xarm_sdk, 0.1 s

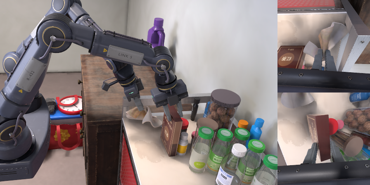R 620 -240 159, 34 -1 -94, 94 1 34, 31. L 539 -84 95, 44 -6 -90, 12 99 -1, 7. Camera 282 -980 716, 23 83 -51, 97 -21 9
right.set_servo_cartesian([620.3, -239.5, 159.4, 160.0, 0.8, 90.6])
right.set_gripper_position(243)
left.set_servo_cartesian([538.7, -84.2, 94.6, -179.6, 26.4, 173.2])
left.set_gripper_position(53)

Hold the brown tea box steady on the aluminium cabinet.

right.set_servo_cartesian([620.6, -239.6, 158.4, 159.9, 0.8, 90.6])
right.set_gripper_position(223)
left.set_servo_cartesian([538.5, -75.7, 99.8, -180.0, 26.0, 173.9])
left.set_gripper_position(36)
